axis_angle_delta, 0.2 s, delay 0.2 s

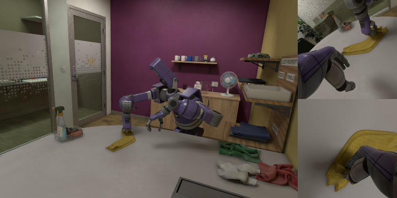R 517 -86 45, -23 -65 -73, 24 69 -68, 2, tips 14 40 123, 19 57 125, 4 57 124, -13 52 122. L 498 242 153, 0 0 -100, -76 65 0, 46, tips 15 -16 124, 21 -77 125, 4 -78 125, -13 -78 121. Base. Camera 1229 1098 617, -60 -77 -22, -79 61 4

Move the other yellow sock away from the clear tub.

right position: 0.5 1.4 -0.6; rotation: -0.94 0.33 0.03 12.8; gripper: 0.0; thumb: 0.6 3.7 -2.1; index: 0.1 -2.2 -1.1; middle: 0.1 -1.1 -0.5; ring: 0.0 -0.1 0.0
left position: 0.0 0.0 0.0; rotation: -0.99 -0.16 -0.03 0.1; gripper: 4.6; thumb: 0.0 -0.1 0.0; index: 0.0 0.0 0.0; middle: 0.0 0.0 0.0; ring: 0.0 0.0 0.0
base: 0.0 0.0 0.0
